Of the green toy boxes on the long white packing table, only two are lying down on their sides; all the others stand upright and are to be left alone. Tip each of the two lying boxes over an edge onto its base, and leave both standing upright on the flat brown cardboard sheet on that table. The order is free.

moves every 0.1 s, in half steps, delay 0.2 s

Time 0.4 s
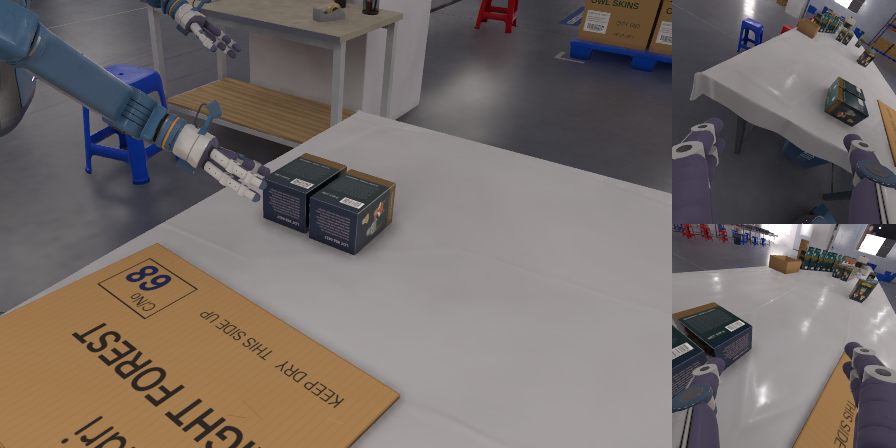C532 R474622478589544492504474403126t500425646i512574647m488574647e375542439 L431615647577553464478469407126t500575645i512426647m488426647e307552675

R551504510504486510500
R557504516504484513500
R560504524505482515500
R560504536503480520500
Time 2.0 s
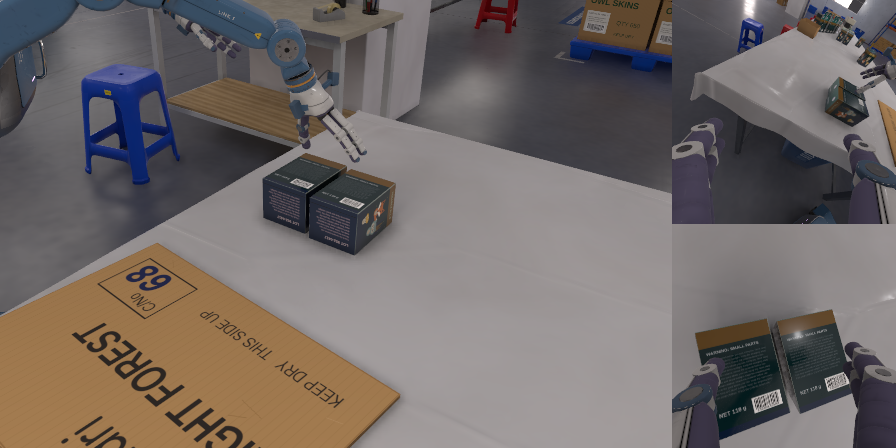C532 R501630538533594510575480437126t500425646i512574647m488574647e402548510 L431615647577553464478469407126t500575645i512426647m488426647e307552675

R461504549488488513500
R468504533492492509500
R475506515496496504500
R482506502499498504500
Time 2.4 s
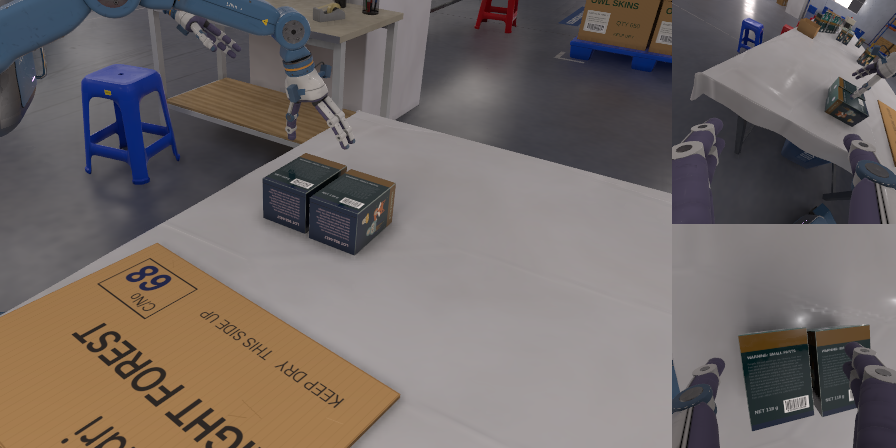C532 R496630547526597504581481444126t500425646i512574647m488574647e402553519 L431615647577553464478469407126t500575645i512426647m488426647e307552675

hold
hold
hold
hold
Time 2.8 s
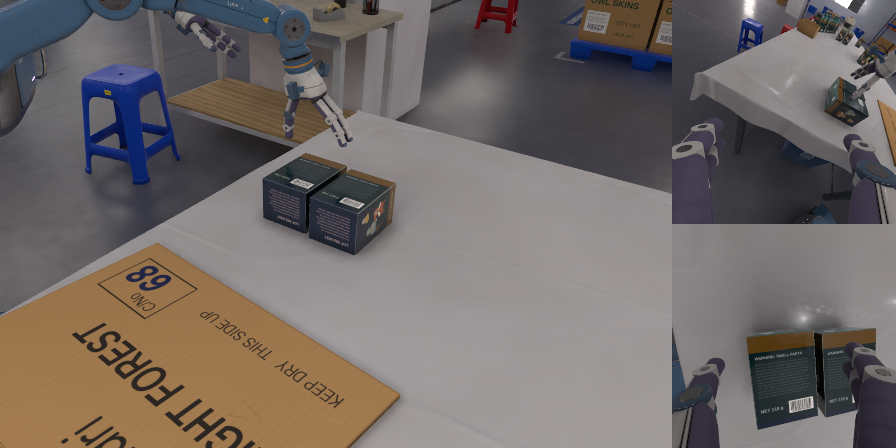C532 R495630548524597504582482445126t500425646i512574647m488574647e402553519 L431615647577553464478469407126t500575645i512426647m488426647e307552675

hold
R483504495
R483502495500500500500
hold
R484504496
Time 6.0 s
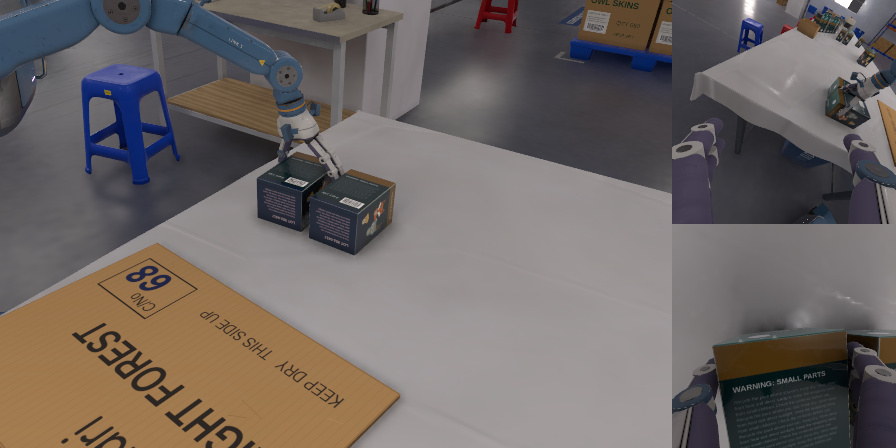C532 R492652548525597505584481450126t500425646i512574647m488574647e404559520 L431615647577553464478469407126t500575645i512426647m488426647e307552675

hold
Rt500512500i500488500m500488500
hold
Rt500511499i500489499m500489499
Rt500503500i500490499m500507499
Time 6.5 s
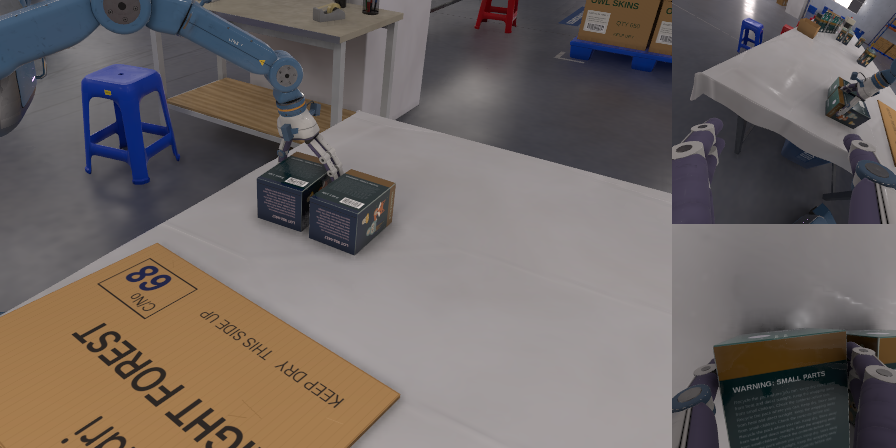C532 R492652548525597505584481450112t500435646i512563647m488564647e404559520 L431615647577553464478469407126t500575645i512426647m488426647e307552675

Rt500497500i500501500m500503500
Rt500502502i500498501m500495501
Rt500508503i500496502m500488502
Rt500512503i500490502m500486502
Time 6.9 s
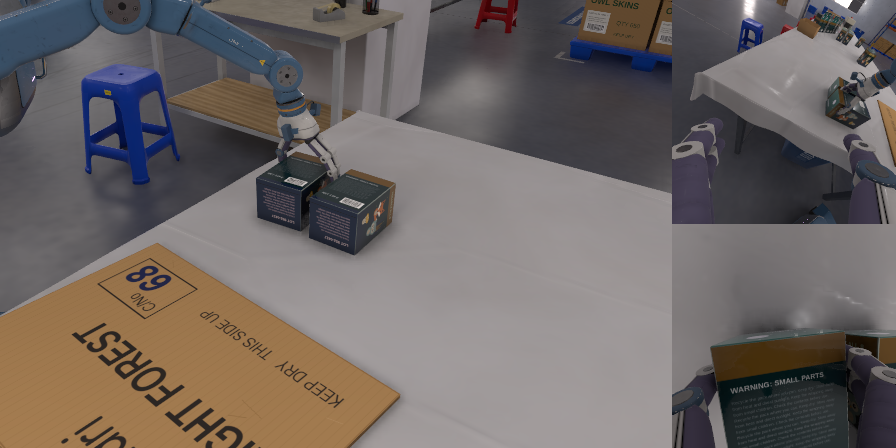C532 R492652548525597505584481450112t500434646i512561647m488564647e404559520 L431615647577553464478469407126t500575645i512426647m488426647e307552675

Rt500511502m500491501
Rt500511501i500490501
Ri500491501
hold
Rt500511502i500492501
R491490495507498496500
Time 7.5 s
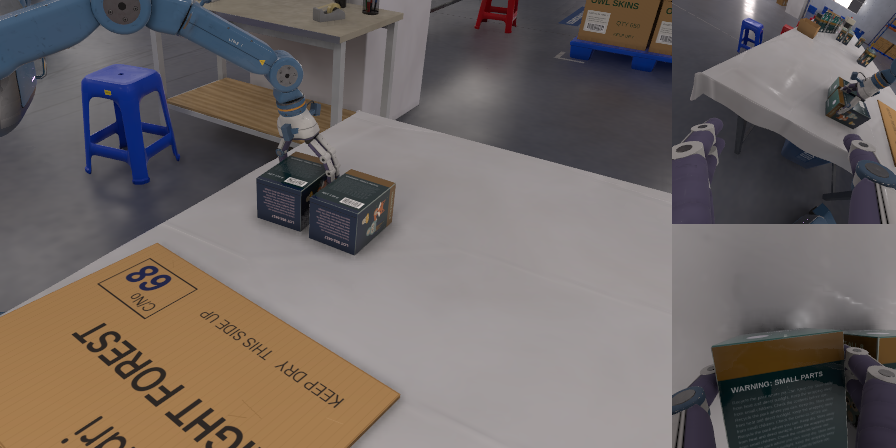C532 R492652548525597505584481450107t500435646i512559647m488560647e404559520 L431615647577553464478469407126t500575645i512426647m488426647e307552675

R487478488518498490500
R484466479528500485500
R481462473532500484500
R481464471532500484500
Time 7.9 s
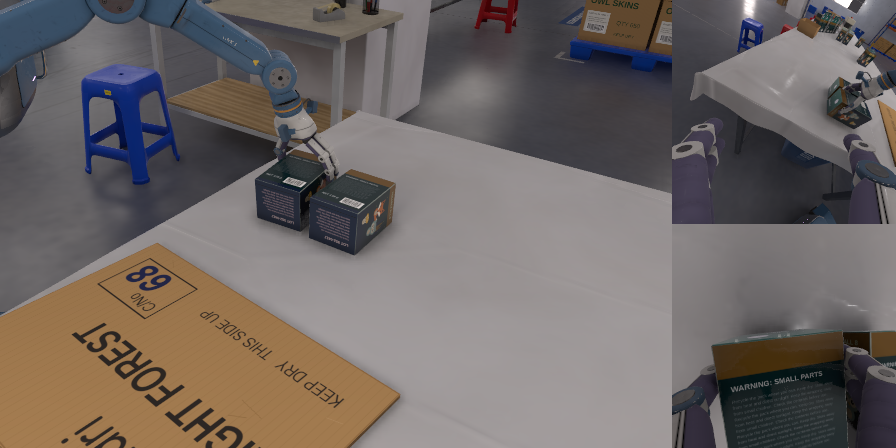C532 R491649546531594516583482448107t500435646i512559647m488560647e402551516 L431615647577553464478469407126t500575645i512426647m488426647e307552675

R480470469529500484500
R478474471529500484500
R478478474527498487500
R478480474527498487500
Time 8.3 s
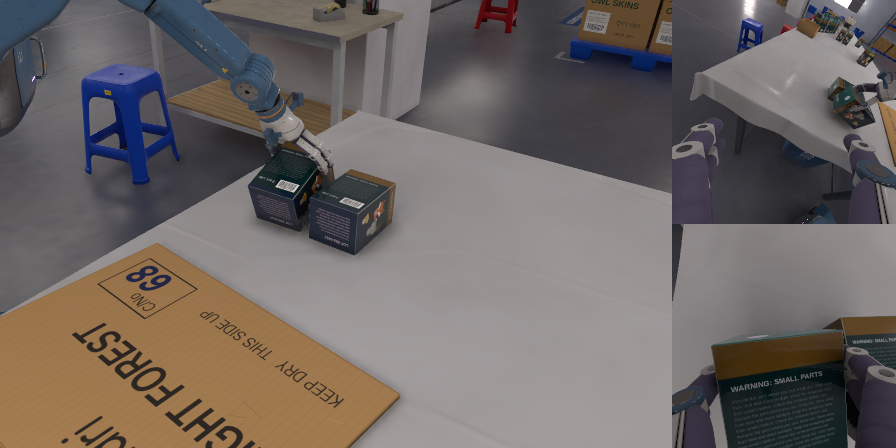C532 R488641539542582538581485443107t500435646i512559647m488560647e398540504 L431615647577553464478469407126t500575645i512426647m488426647e307552675

R478482471525500485500
R478484468528500485500
R477484464531500482500
R475486459532500481500
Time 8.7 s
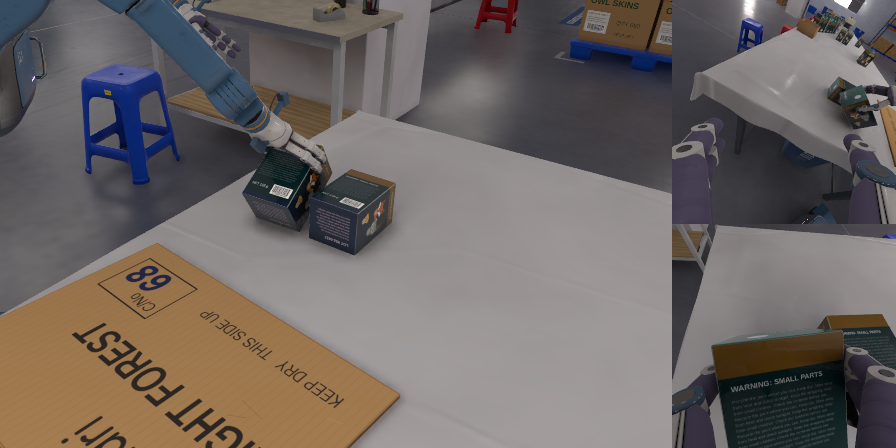C532 R484637533550568554580488441107t500435646i512559647m488560647e397537490 L431615647577553464478469407126t500575645i512426647m488426647e307552675

R474488458532500481500
R475492457532500481500
R475494457534500482500
R474498455534500482500
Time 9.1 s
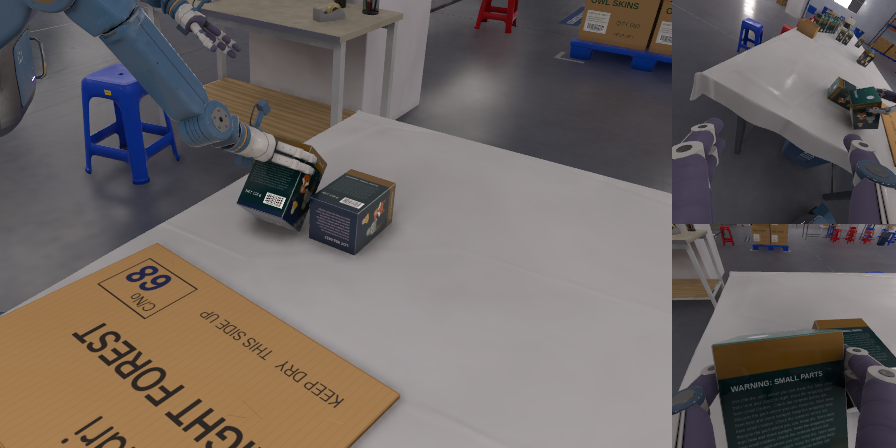C532 R480635525558546567578492438107t500435646i512559647m488560647e396541470 L431615647577553464478469407126t500575645i512426647m488426647e307552675

R474502455532500481500
R475506454531500482500
R476508455532500484500
R475512457532500484500
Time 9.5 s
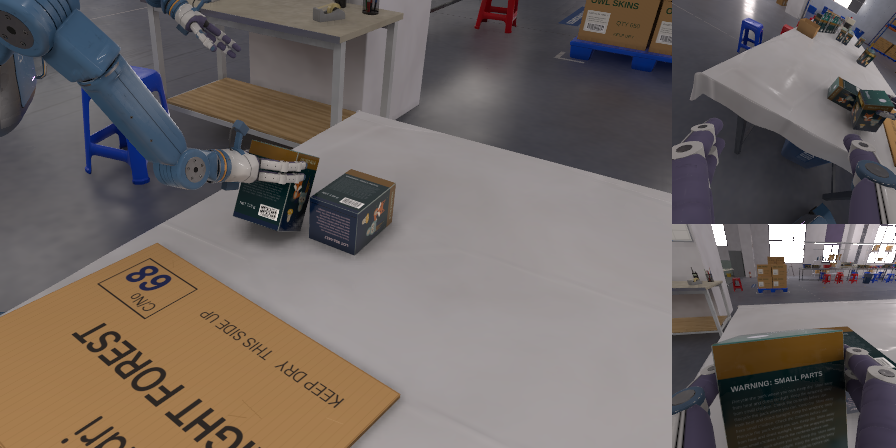C532 R475635516562520576577497437107t500435646i512559647m488560647e395553453 L431615647577553464478469407126t500575645i512426647m488426647e307552675

R475516457532500481500
R478516459529500484500
R481516465528500485500
R482514472522500488500
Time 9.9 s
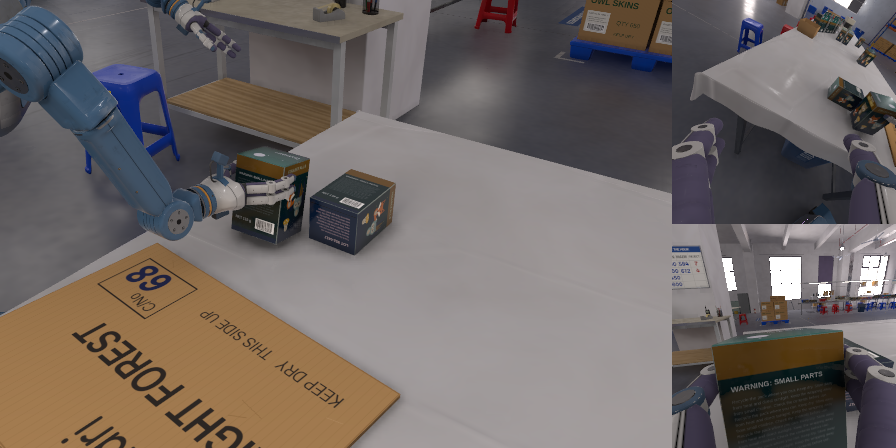C532 R471637508563494577577503437107t500435646i512559647m488560647e398565448 L431615647577553464478469407126t500575645i512426647m488426647e307552675

R485510480515500490500
R490506487510502493500
hold
hold
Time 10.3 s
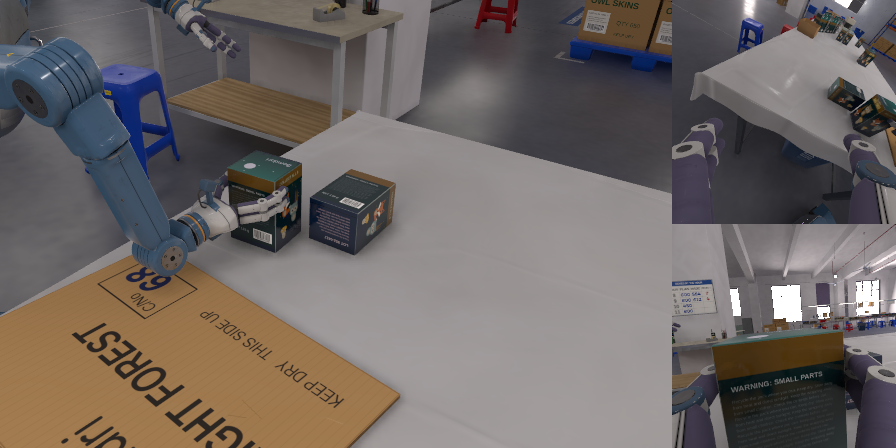C532 R469639504563481575577505437107t500436646i512559647m488560647e402573452 L431615647577553464478469407126t500575645i512426647m488426647e307552675

hold
R494480480
R491462461499504501500
R496462427500508500500
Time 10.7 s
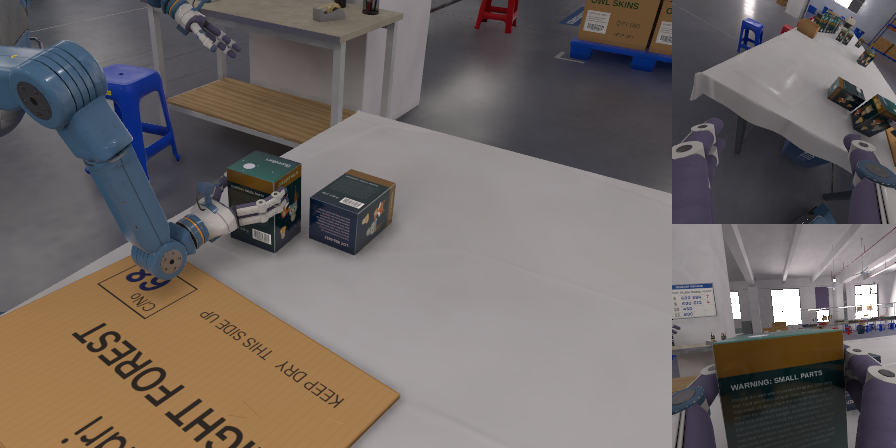C532 R469638503563481575577505437107t500436646i512559647m488560647e401573450 L431615647577553464478469407126t500575645i512426647m488426647e307552675

R505474399500510500500
R516486391500512500500
R526490389500514500500
R528492393500514500500
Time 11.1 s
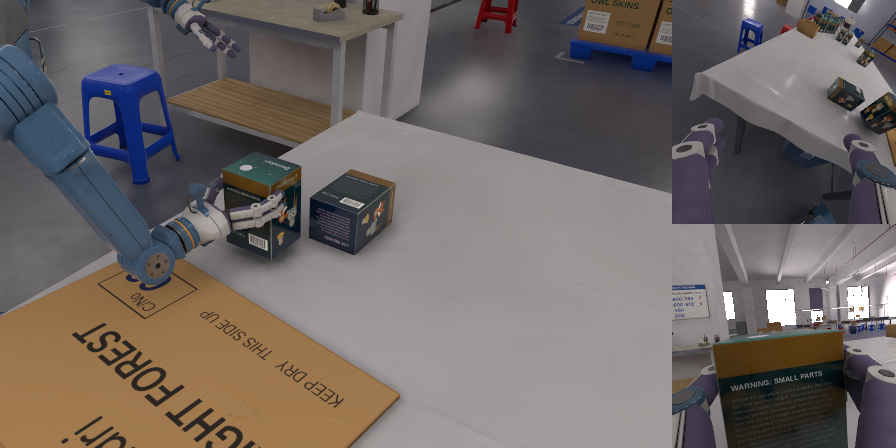C532 R472633482569481570572505431107t500436646i512559647m488560647e388573434 L431615647577553464478469407126t500575645i512426647m488426647e307552675

R529490392500514500500
R525490396500516500500
R525492396500516500500
R523492395500518500500
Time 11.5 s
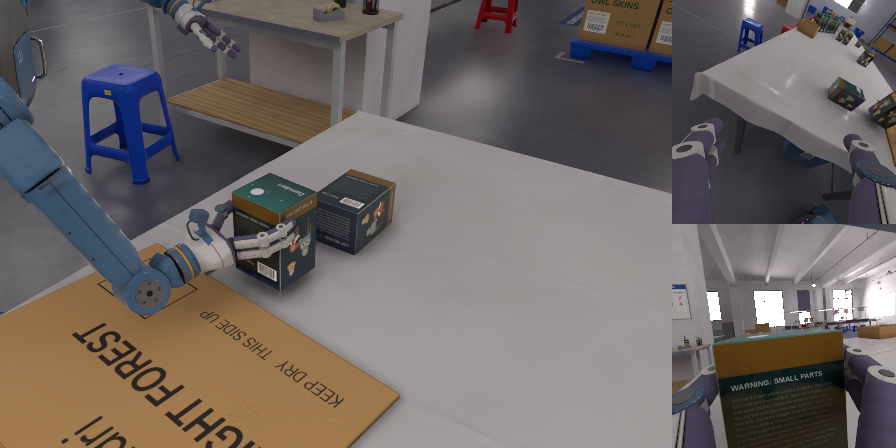C532 R478633462575481564566504425107t500436646i512559647m488560647e385577430 L431615647577553464478469407126t500575645i512426647m488426647e307552675

R519494396500518500500
R516494396500520500500
R513494394500520500500
R509494398500520500500
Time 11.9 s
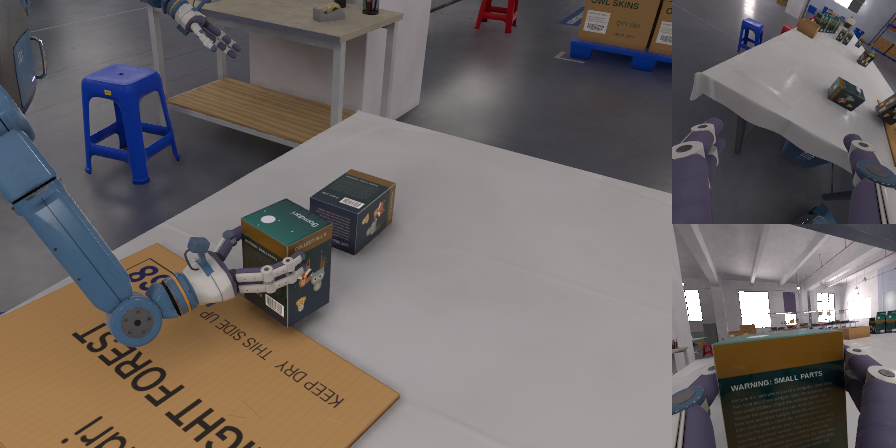C532 R484633439582481554556504417107t500436646i512559647m488560647e385582430 L431615647577553464478469407126t500575645i512426647m488426647e307552675

R508494397500522500500
R502496405500524500500
R498498418500522500500
R494502434501518499500
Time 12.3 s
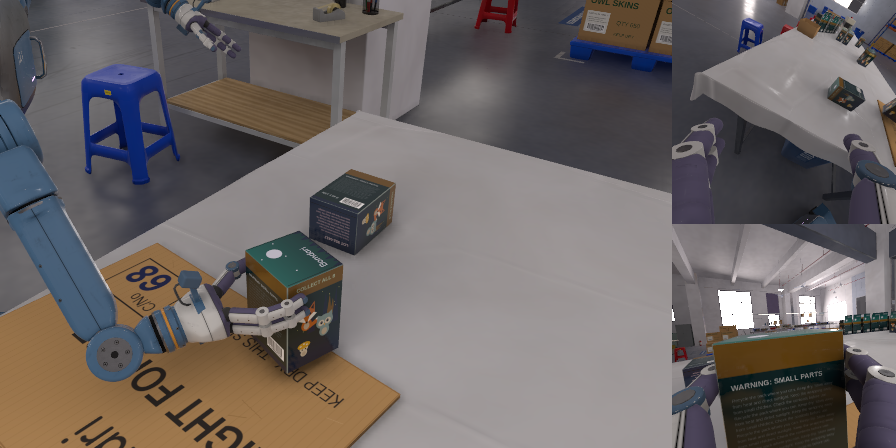C532 R487633414590481540541504409107t500436646i512559647m488560647e387589431 L431615647577553464478469407126t500575645i512426647m488426647e307552675

R493506455501516499500
R492514476500512500500
R493514490
R493506499
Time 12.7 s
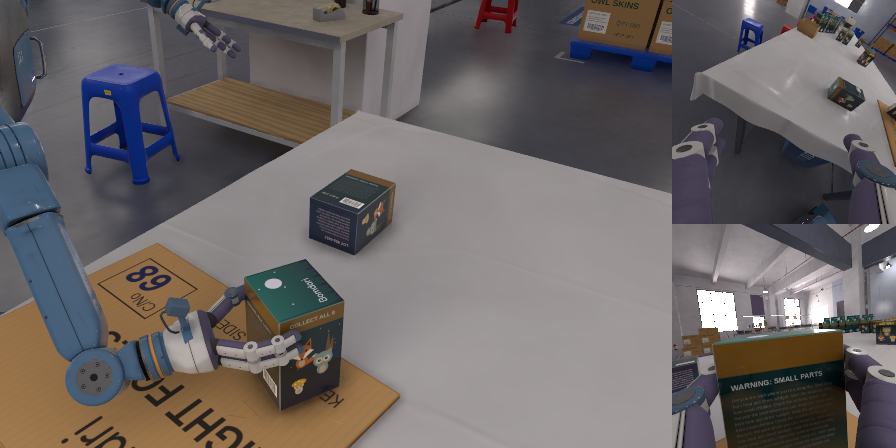C532 R487636405593481532534504406107t500436646i512559647m488560647e388596432 L431615647577553464478469407126t500575645i512426647m488426647e307552675

R493498504
hold
hold
hold
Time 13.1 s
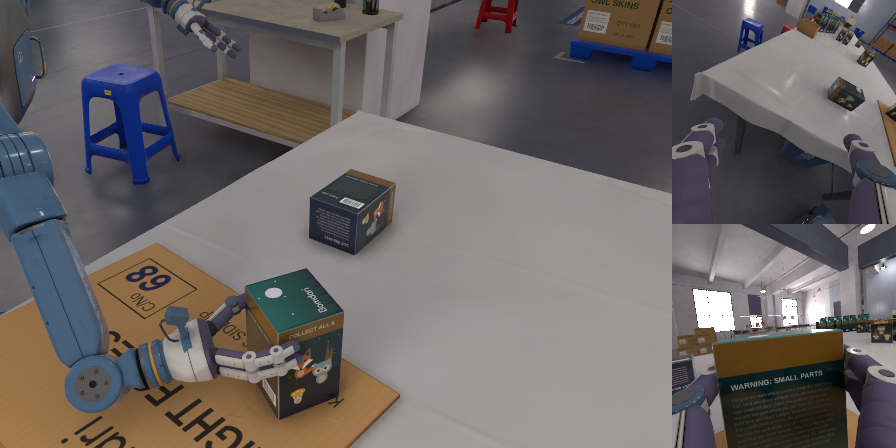C532 R487637404593481532533504406107t500436646i512559647m488560647e388598433 L431615647577553464478469407126t500575645i512426647m488426647e307552675

Rt500506501i500496500m500496500
Rt500501500i500499500m500499500
Rt500498500i500502500m500502500
Rt500496500i500504500m500504500
Rt500492499i500510500m500510500
Rt500491499i500512500m500513500
Rt500494500m500509500
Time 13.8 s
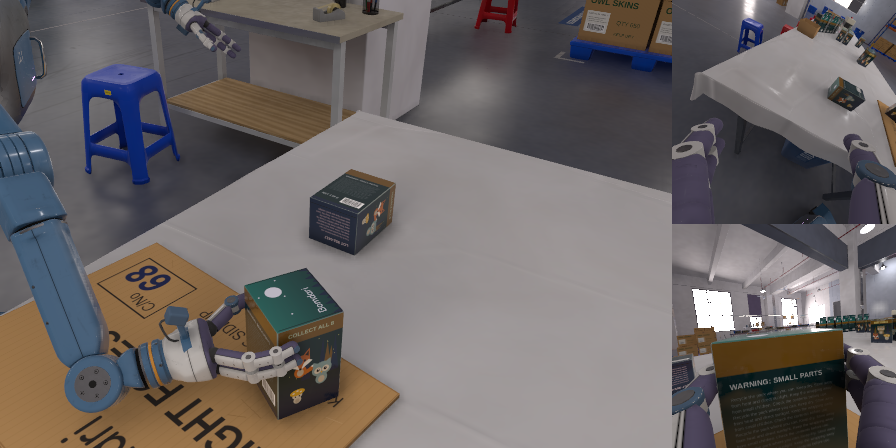C532 R487637404593481532533504406114t500432646i512562647m488563647e388598433 L431615647577553464478469407126t500575645i512426647m488426647e307552675

Ri500505500
hold
hold
hold
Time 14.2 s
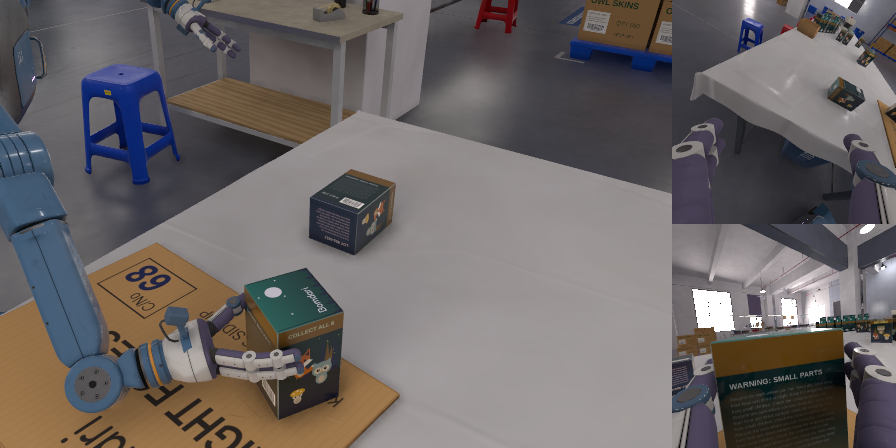C532 R487637404593481532533504406126t500424646i512574647m488574647e388598433 L431615647577553464478469407126t500575645i512426647m488426647e307552675

Rt500501500
R492486503499500501500
R489472500493496504500
R487454499487490507500
R492436500480486512500
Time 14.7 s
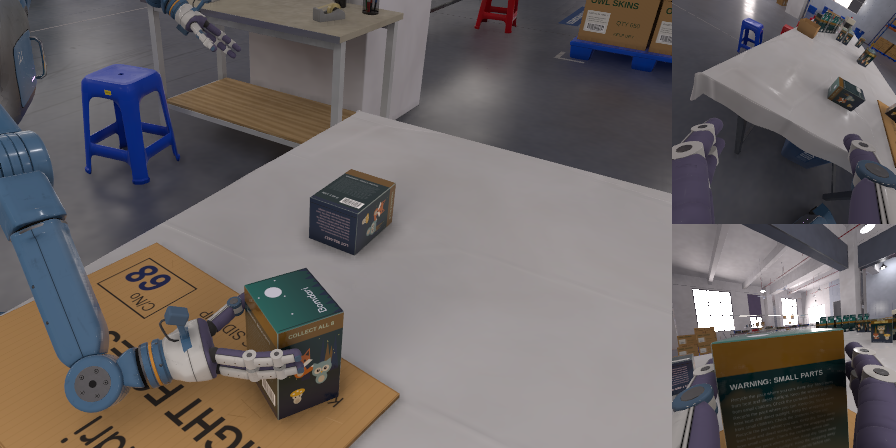C532 R487636404593483533534503406126t500425646i512574647m488574647e387596432 L431615647577553464478469407126t500575645i512426647m488426647e307552675

R499430507476484516500
R509432517475484517500
R519444532475484520500
R529458550475486526500
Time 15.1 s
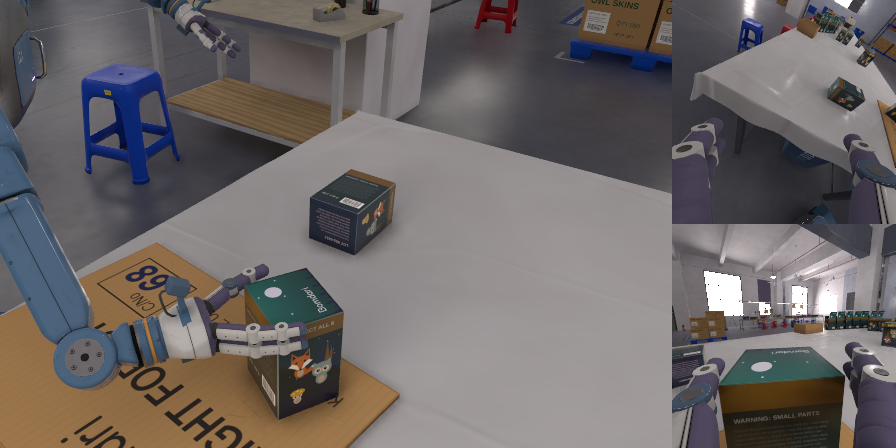C532 R488624405589498545545493411126t500425646i512574647m488574647e382585427 L431615647577553464478469407126t500575645i512426647m488426647e307552675

R535472567476488527500
R537482580478488526500
R537490588478490526500
R534496594478492526500
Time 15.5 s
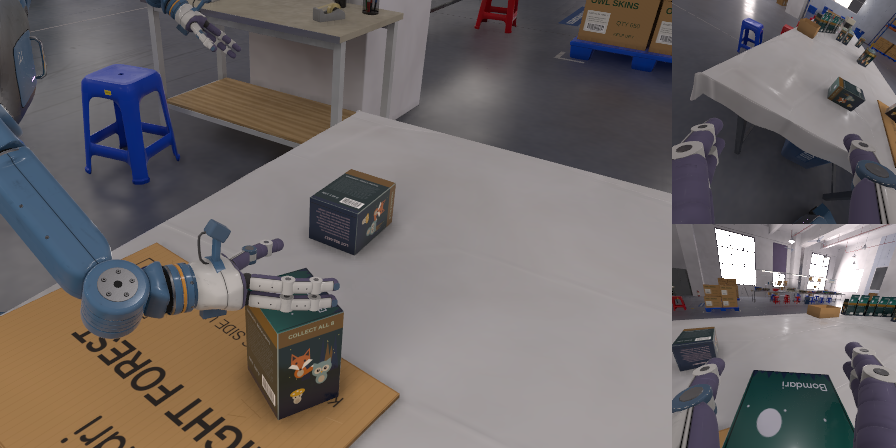C532 R498619418583522552555487418126t500425646i512574647m488574647e384576430 L431615647577553464478469407126t500575645i512426647m488426647e307552675

R533498596476492525500
R526502594476492525500
R525504599478494523500
R520506597479496522500
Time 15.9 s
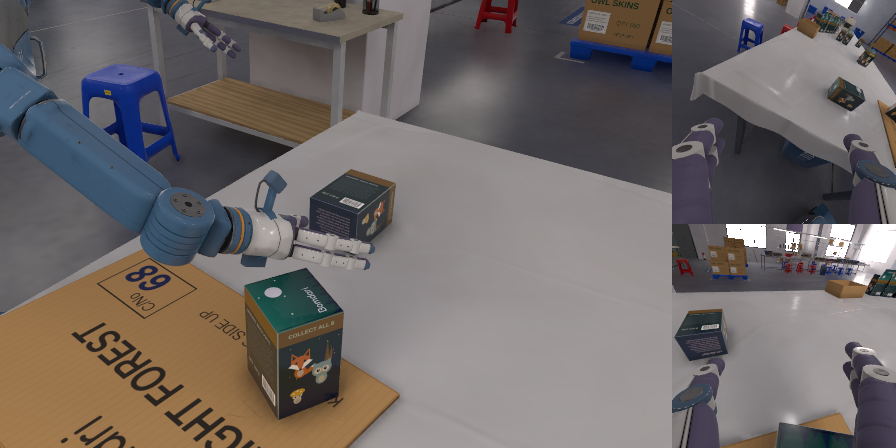C532 R506620436574542552562485423126t500425646i512574647m488574647e390566439 L431615647577553464478469407126t500575645i512426647m488426647e307552675

R516506602478496523500
R513508602476496522500
R509508597478496517500
R508510599479498516500
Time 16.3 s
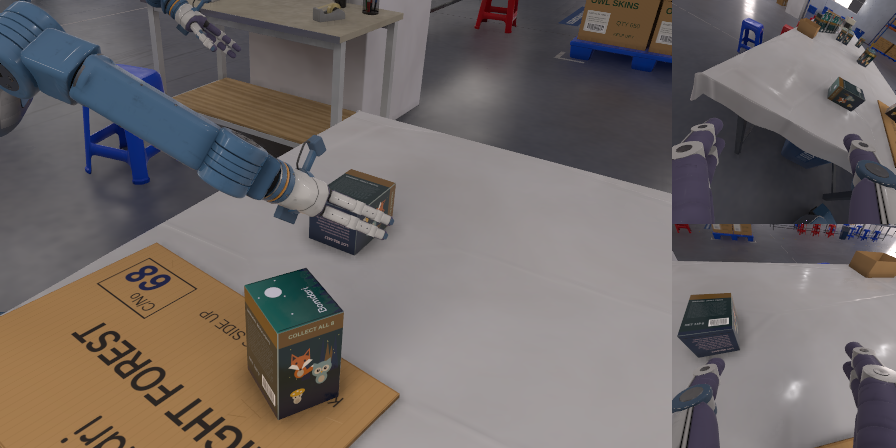C532 R512623461562564545569483429126t500425646i512574647m488574647e397558452 L431615647577553464478469407126t500575645i512426647m488426647e307552675

R506514600479498516500
R503514600479498516500
R499512599478498515500
R493514602479500513500
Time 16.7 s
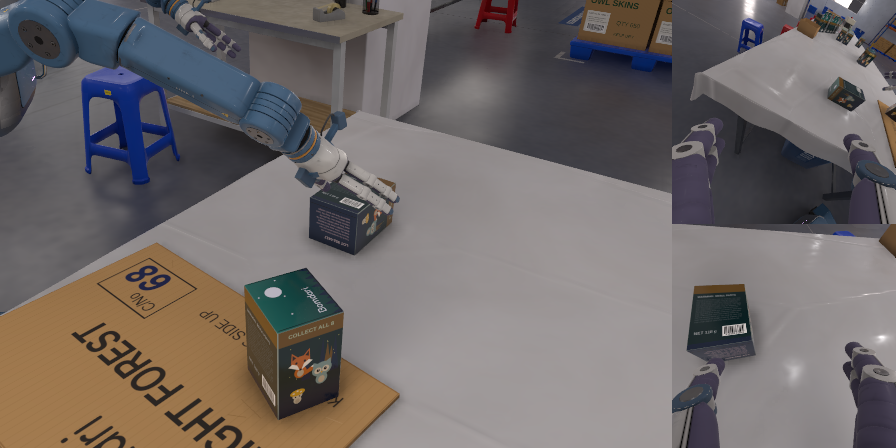C532 R515626483552577535573481434126t500425646i512574647m488574647e403554469 L431615647577553464478469407126t500575645i512426647m488426647e307552675

R491518602479500513500
R491522599479500510500
R489532592479500510500
R486540581480500509500
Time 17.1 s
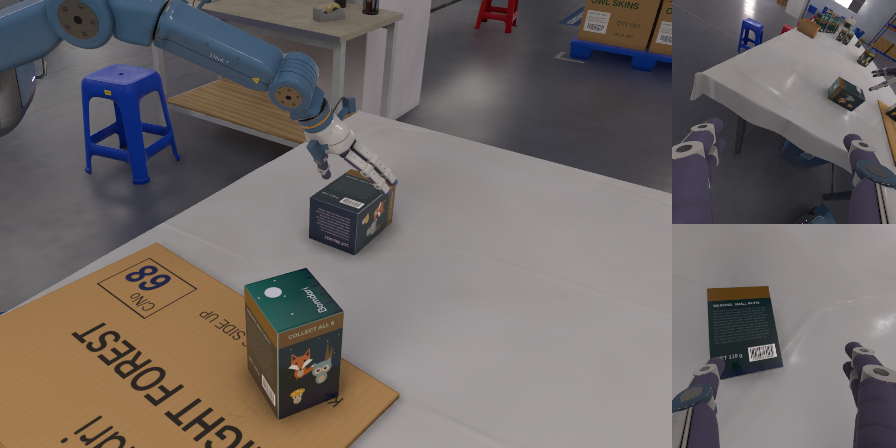C532 R515631505544587522575478438126t500425646i512574647m488574647e407554488 L431615647577553464478469407126t500575645i512426647m488426647e307552675

R484542563485500507500
R482542544486500506500
R479532524
R478522509497500503500
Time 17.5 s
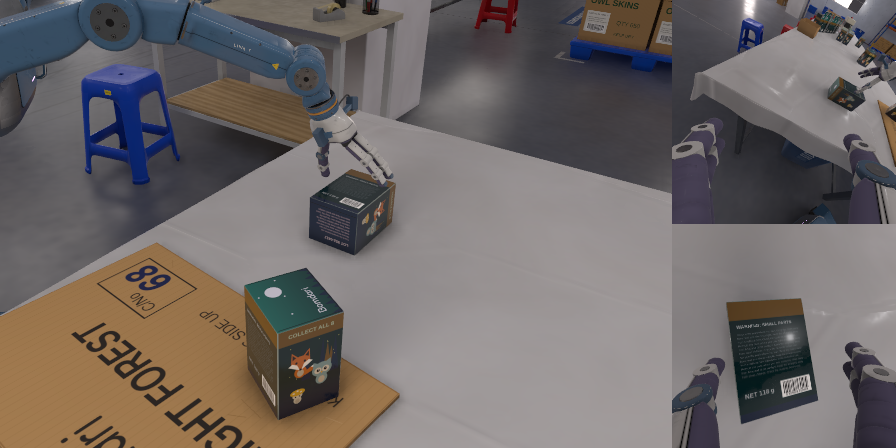C532 R515638518540591512576474441126t500425646i512574647m488574647e410562501 L431615647577553464478469407126t500575645i512426647m488426647e307552675

hold
hold
hold
hold
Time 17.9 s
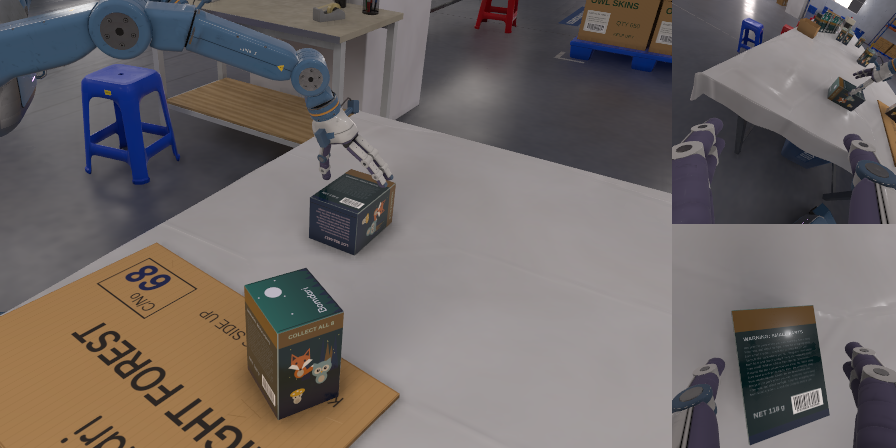C532 R516640521540591510576472441126t500425646i512574647m488574647e410564503 L431615647577553464478469407126t500575645i512426647m488426647e307552675

hold
hold
R473514493
hold
R474514495
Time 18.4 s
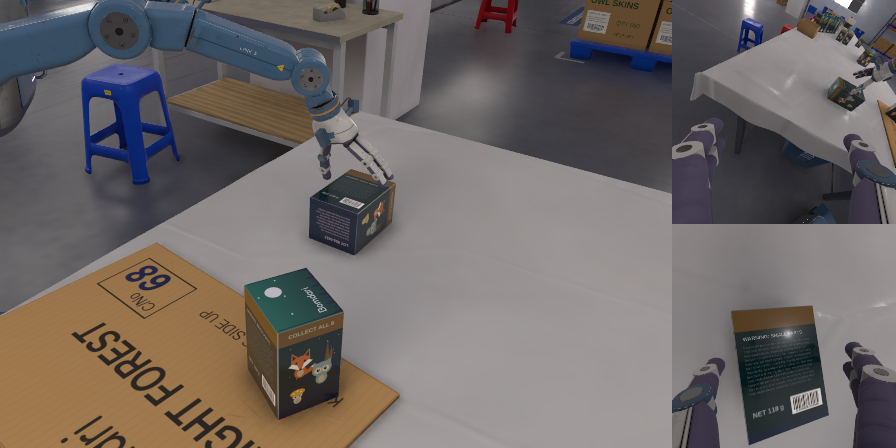C532 R516640521540591510576472441126t500425646i512574647m488574647e410563502 L431615647577553464478469407126t500575645i512426647m488426647e307552675

hold
R476516496
R476532496499500504500
R476550493
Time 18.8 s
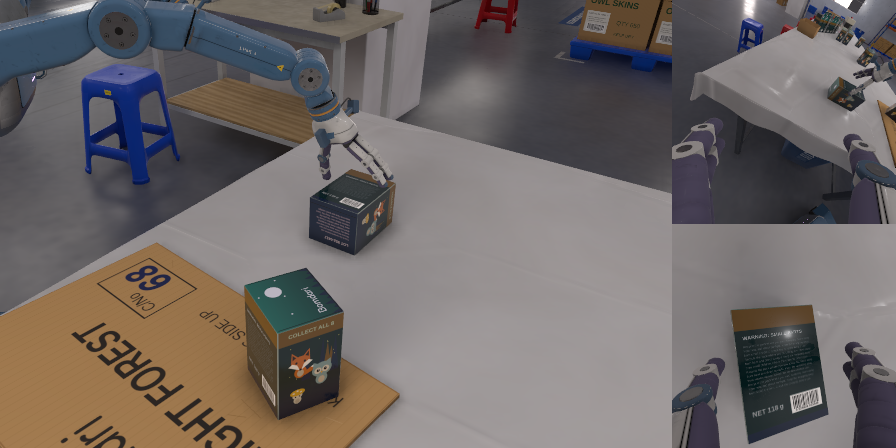C532 R516640521540591510576472441126t500425646i512574647m488574647e411564502 L431615647577553464478469407126t500575645i512426647m488426647e307552675

R474560495
R472558498499500504500
R462548505
R455530512499500501500
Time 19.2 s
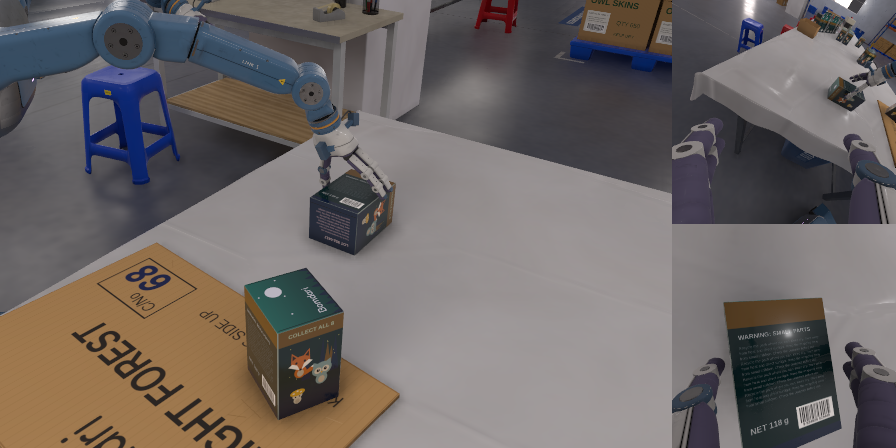C532 R516650521540591509576473442126t500425646i512574647m488574647e412569503 L431615647577553464478469407126t500575645i512426647m488426647e307552675

R445514522
R440504528497498506500
R437502531496498510500
R437502531497498511500m500498501
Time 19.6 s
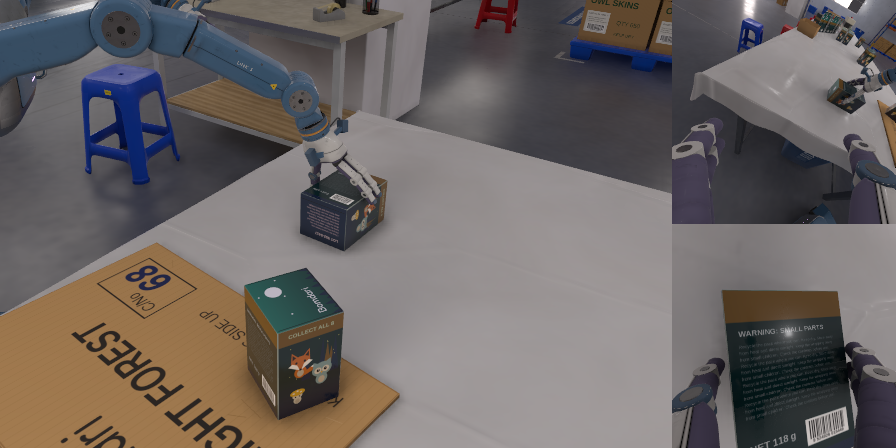C532 R508651526539591509577472442126t500425646i512574647m488575646e409561506 L431615647577553464478469407126t500575645i512426647m488426647e307552675

R437500531499500510500
R443496531497500509500
R448496531496498510500
R458496529497498509500
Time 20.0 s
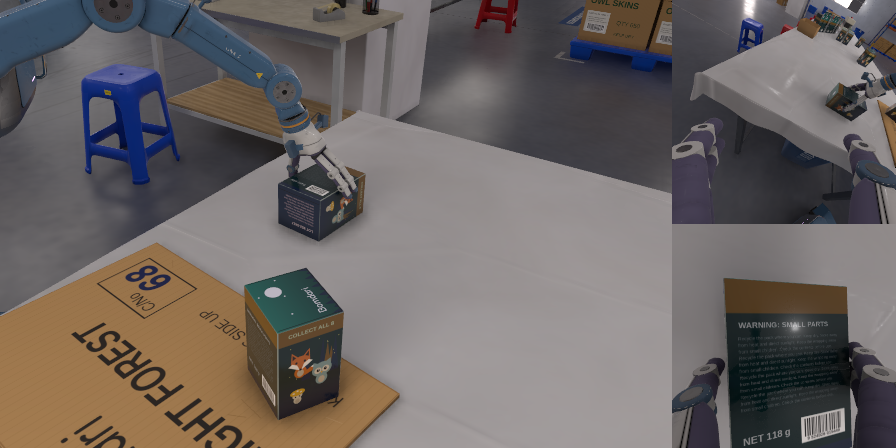C532 R496652533533594507579476443126t500425646i512575647m488575647e405554511 L431615647577553464478469407126t500575645i512426647m488426647e307552675

R485498530497498509500
R513500529
R523502531499500504500
R515506531499500507500
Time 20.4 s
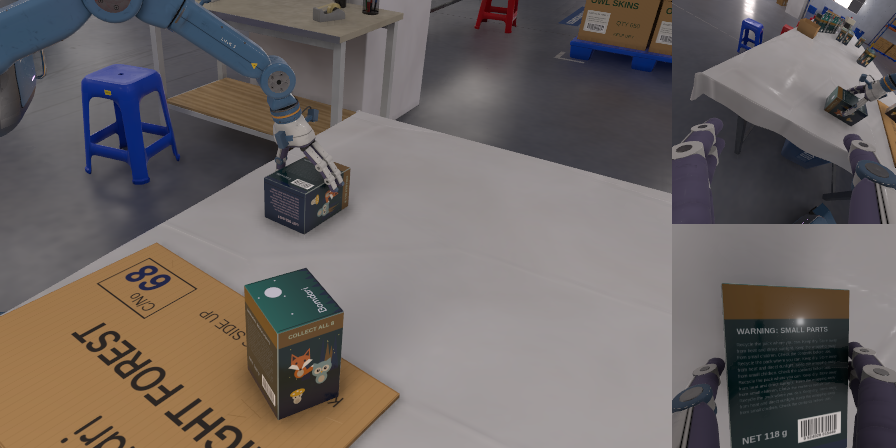C532 R494652540527596504581480445126t500425646i512574647m488574647e404556516 L431615647577553464478469407126t500575645i512426647m488426647e307552675

R500506520m500501500
hold
hold
Rm500499500
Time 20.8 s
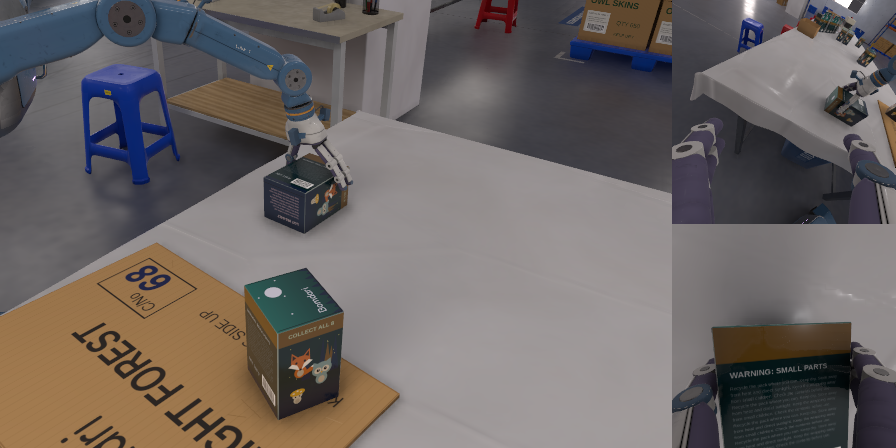C532 R497653544525597504581481445126t500425646i512574647m488575647e407563518 L431615647577553464478469407126t500575645i512426647m488426647e307552675

hold
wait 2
R486504497
hold
hold
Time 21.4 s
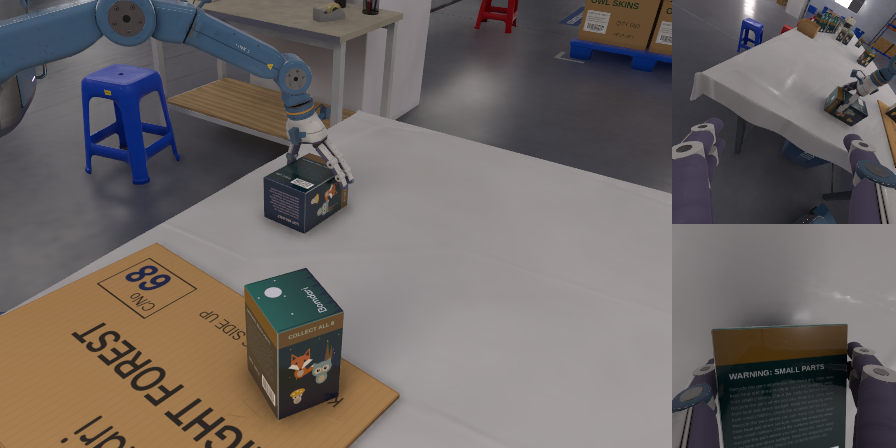C532 R497652544525597504581481445126t500425646i512574647m488574647e407563518 L431615647577553464478469407126t500575645i512426647m488426647e307552675

hold
R486506503497504503500t500510500i500489500m500490500
R487508507499510504500t500512500i500488500m500488500
R485510505t500511499i500490499m500489499
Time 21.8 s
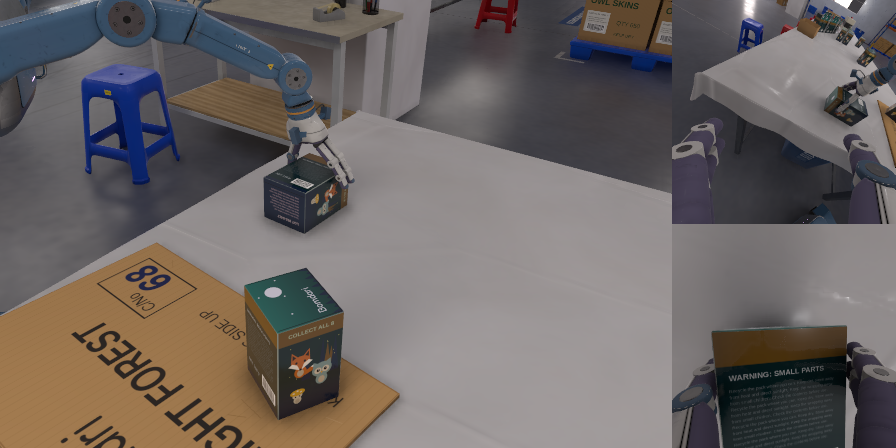C532 R498652545525597503580481443121t500431646i512568648m488568647e407565518 L431615647577553464478469407126t500575645i512426647m488426647e307552675

Rt500506499i500491499m500502499
Rt500494500i500489500m500505500
Rt500499501i500500501m500496501
Rt500506502i500499501m500490501
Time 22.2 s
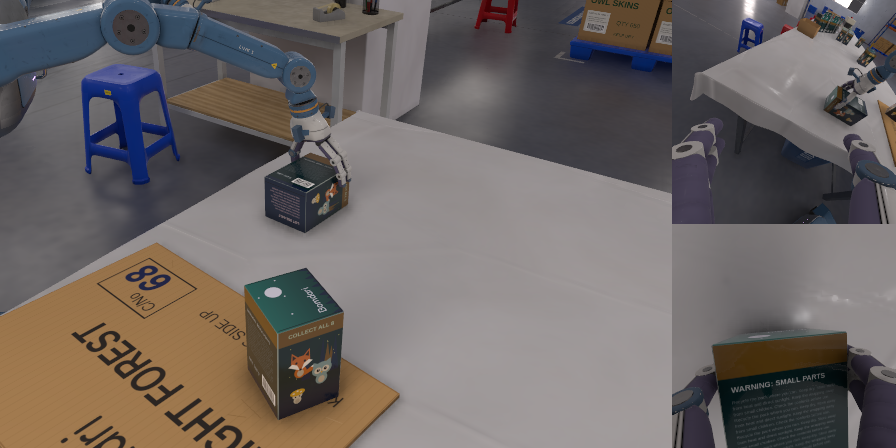C532 R499652546525597503579482441112t500434645i512560646m488566646e407567519 L431615647577553464478469407126t500575645i512426647m488426647e307552675

Rt500515503i500499501m500487501
Rt500511502i500492501m500491501
Rt500512502i500489501m500490501
Ri500489501
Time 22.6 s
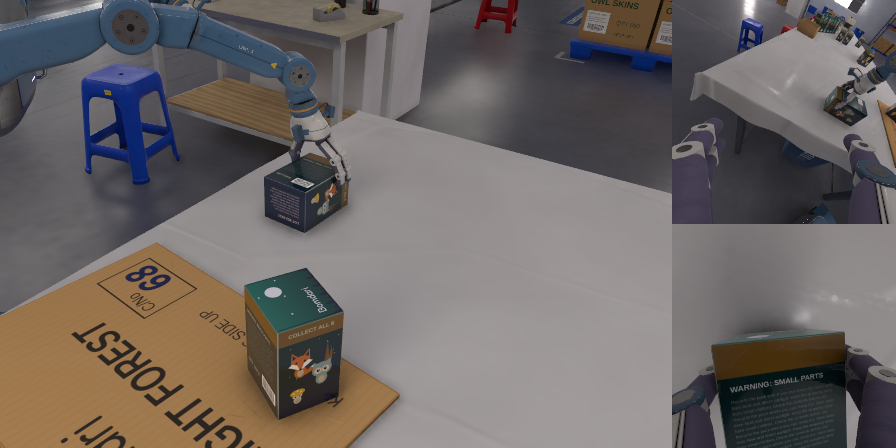C532 R499652546525597503579482441107t500435646i512559647m488559647e407567519 L431615647577553464478469407126t500575645i512426647m488426647e307552675

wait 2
R484490490510500493500
R484472485521500484500
R478462476526500478500
R475460474529500478500
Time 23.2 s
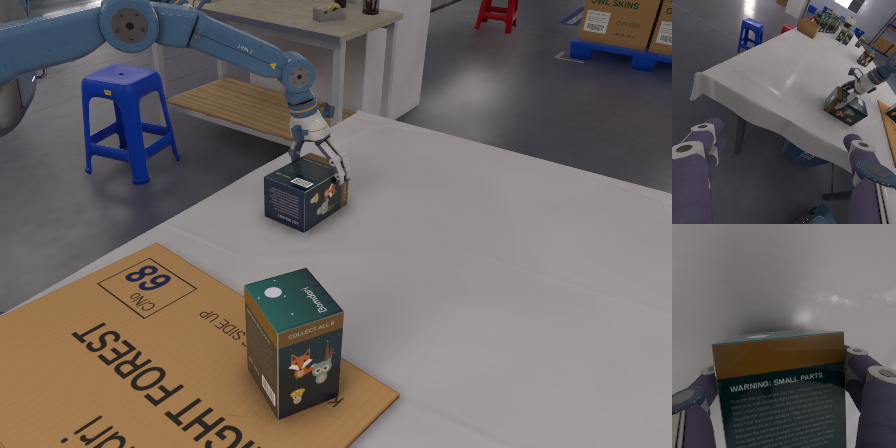C532 R498650545530595510578482440106t500435646i512558647m488559647e405559517 L431615647577553464478469407126t500575645i512426647m488426647e307552675

R477464472529500478500
R478470474527500481500
R477476475524500484500
R477480478521498487500
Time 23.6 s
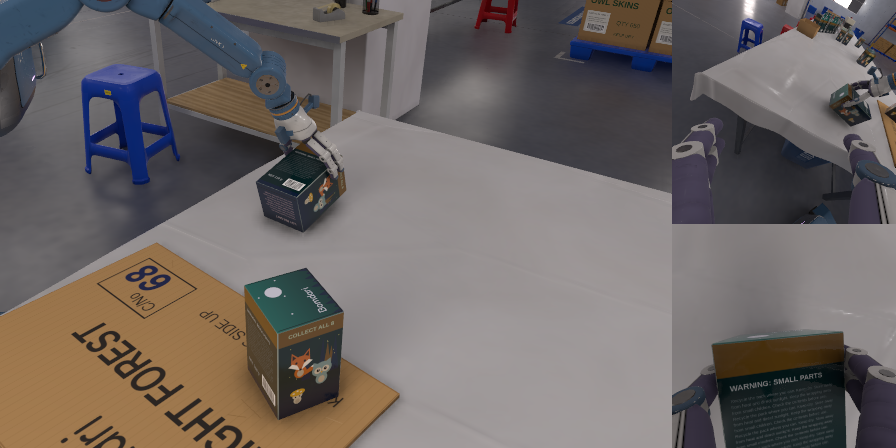C532 R494643540544585528575483436106t500435646i512558647m488558647e400544507 L431615647577553464478469407126t500575645i512426647m488426647e307552675

R477484481518498487500
R478488482518500487500
R478490482518500487500
R477490478518498487500
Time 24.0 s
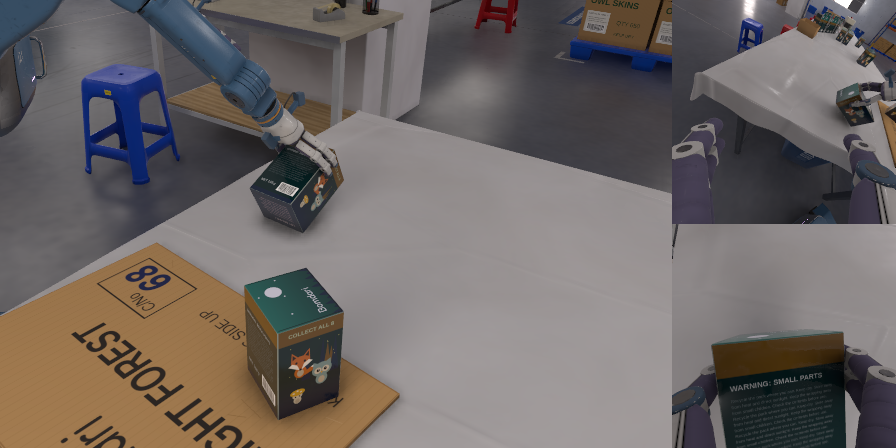C532 R491640536551577538574485434106t500435646i512558647m488558647e398539498 L431615647577553464478469407126t500575645i512426647m488426647e307552675

R473488474524498484500
R471488469527500481500
R472488462526502478500
R471490461528500477500
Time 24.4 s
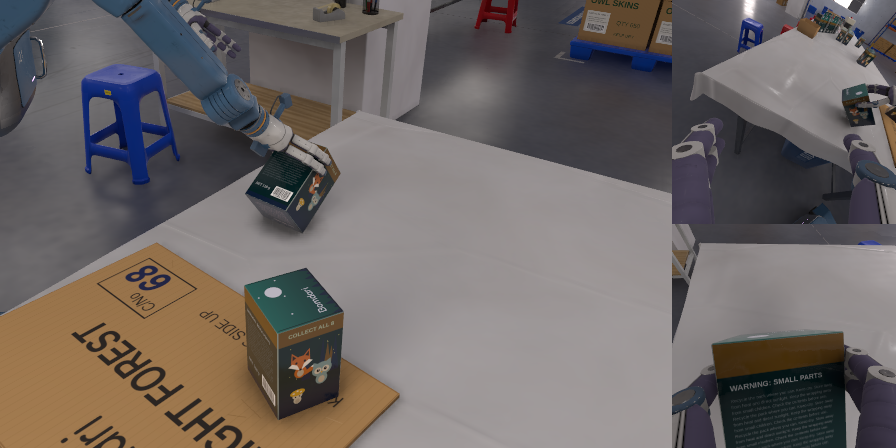C532 R488637531558565550572488432106t500435646i512558647m488558647e397537486 L431615647577553464478469407126t500575645i512426647m488426647e307552675

R470494460531500477500
R471498458529500478500
R469500457529500478500
R470504460529500478500
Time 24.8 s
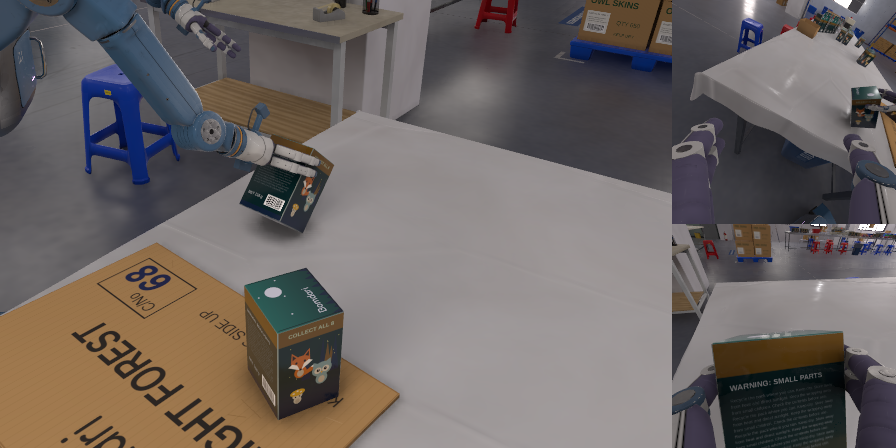C532 R483635524567542561570491429106t500435646i512558647m488558647e397543467 L431615647577553464478469407126t500575645i512426647m488426647e307552675

R470508460529500478500
R471510458529500478500
R471514458531500480500
R472518460531500480500
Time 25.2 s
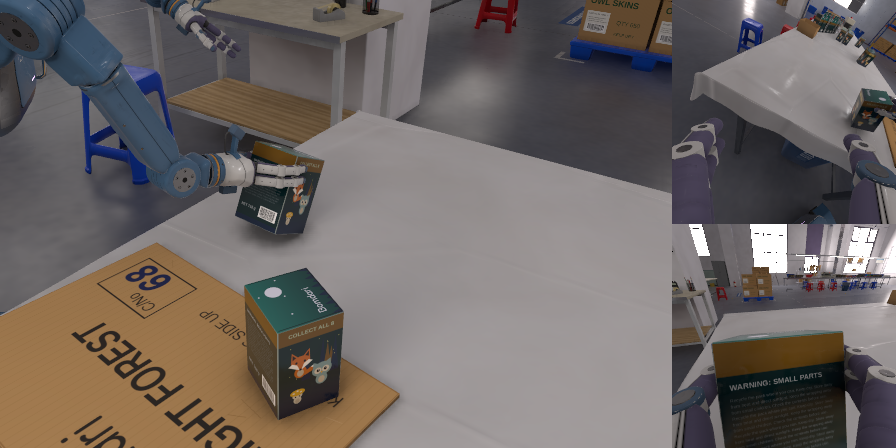C532 R477635516572516568569496428106t500435646i512558647m488558647e397555453 L431615647577553464478469407126t500575645i512426647m488426647e307552675

R474518467527500481500
R477518472522500483500
R481514479518498487500
R487510485514498491500
